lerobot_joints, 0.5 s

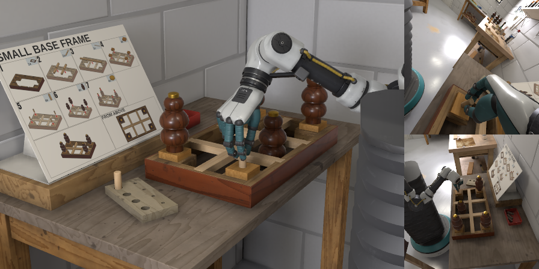R joints 3 23 120 55 -94 -43, 387 -213 101, 1 0 -100, 42 91 0, 11, tips 15 31 124, 24 56 126, 6 57 125, -10 43 56, -22 42 51. Torso joints 404. Base. Camera 179 951 566, 23 -91 -34, -97 -24 -1
{"j1.pos": 3.2, "j2.pos": 22.9, "j3.pos": 120.1, "j4.pos": 54.9, "j5.pos": -94.2, "j6.pos": -43.5, "grip.pos": 11, "thumb_x.pos": 15.3, "thumb_y.pos": 30.9, "thumb_z.pos": 124.4, "index_x.pos": 24.3, "index_y.pos": 56.4, "index_z.pos": 125.9, "middle_x.pos": 5.8, "middle_y.pos": 56.8, "middle_z.pos": 125.5, "ring_x.pos": -10.0, "ring_y.pos": 43.3, "ring_z.pos": 55.8, "little_x.pos": -21.7, "little_y.pos": 41.8, "little_z.pos": 50.6, "t1.pos": 404.4, "forward.pos": 0.0, "left.pos": 0.0, "turn_left.pos": 0.0}

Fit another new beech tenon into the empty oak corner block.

{"j1.pos": 3.2, "j2.pos": 23.2, "j3.pos": 120.4, "j4.pos": 55.2, "j5.pos": -94.2, "j6.pos": -43.1, "grip.pos": 21, "thumb_x.pos": 15.2, "thumb_y.pos": 29.4, "thumb_z.pos": 124.4, "index_x.pos": 23.3, "index_y.pos": 64.6, "index_z.pos": 125.8, "middle_x.pos": 5.9, "middle_y.pos": 64.2, "middle_z.pos": 125.4, "ring_x.pos": -9.9, "ring_y.pos": 41.0, "ring_z.pos": 62.2, "little_x.pos": -21.0, "little_y.pos": 38.8, "little_z.pos": 57.3, "t1.pos": 404.4, "forward.pos": 0.1, "left.pos": -0.1, "turn_left.pos": 0.0}
